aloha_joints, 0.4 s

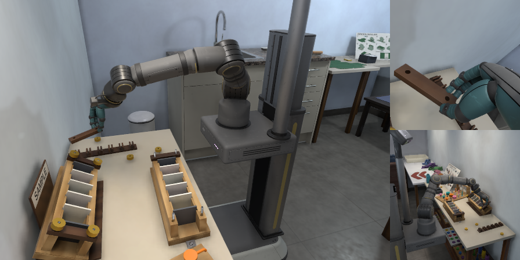R joints -63 53 -68 82 13 50 77, 591 87 174, 20 3 -98, 45 -89 7, 17, tips 14 24 104, 20 54 106, 5 53 105. Torso joints 507. Base. Camera 505 902 540, -26 -86 -44, -96 29 1
[-1.104, 0.924, -1.179, 1.436, 0.221, 0.874, 1.344, 0.21, 0.014, 0.024, 0.104, 0.020, 0.054, 0.106, 0.005, 0.053, 0.105, 0.507, 0.000, 0.000, 0.000]

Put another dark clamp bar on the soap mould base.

[-1.297, 0.581, -1.021, 1.654, 0.064, 0.605, 0.778, 0.03, 0.016, 0.044, 0.097, 0.018, 0.043, 0.103, 0.005, 0.045, 0.101, 0.507, 0.000, 0.000, 0.000]
